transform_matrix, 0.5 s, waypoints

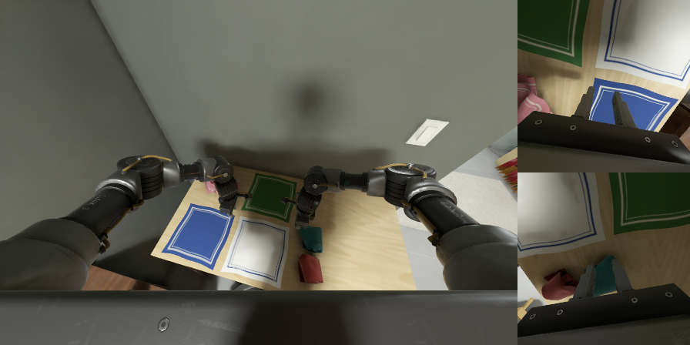R 423 -178 883, -4 1 -100, 97 -24 -4, 30. L 483 126 873, -4 1 -100, -97 24 4, 33. Base. Head 0 52. Camera 126 0 1632, 61 0 -79, 0 -100 0
right matrix: 0.242 0.970 -0.035 0.423 0.970 -0.242 0.006 -0.178 -0.003 -0.036 -0.999 0.883; gripper: 0.030
left matrix: -0.236 -0.971 -0.040 0.483 -0.972 0.236 0.007 0.126 0.002 0.040 -0.999 0.873; gripper: 0.033
base: 0.000 0.000 0.000
head: 0.000 0.909

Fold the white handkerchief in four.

right matrix: 0.245 0.969 -0.034 0.438 0.969 -0.245 0.007 -0.138 -0.001 -0.034 -0.999 0.827
left matrix: -0.241 -0.970 -0.036 0.492 -0.971 0.241 0.007 0.082 0.001 0.037 -0.999 0.827
